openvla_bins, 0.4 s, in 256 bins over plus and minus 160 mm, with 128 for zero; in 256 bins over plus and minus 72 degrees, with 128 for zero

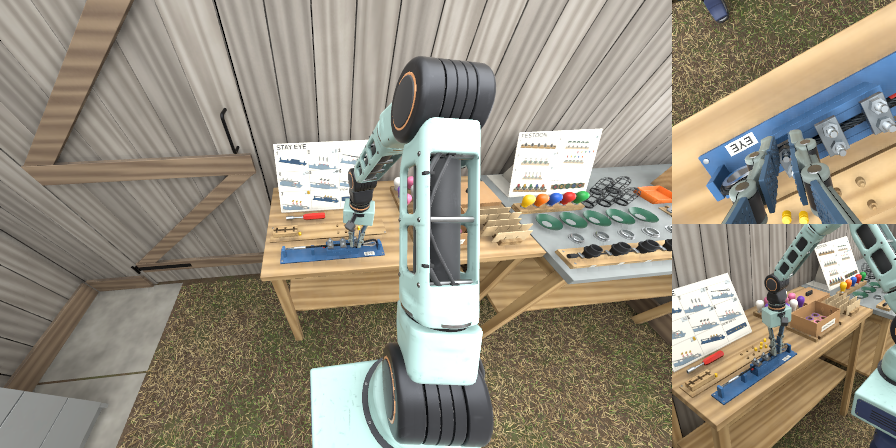R 73 65 826, 0 68 73, -99 -10 9, 13. Base. Camera 725, 0 -69 -73

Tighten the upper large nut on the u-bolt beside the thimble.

124 126 130 128 176 180 16 128 128 128
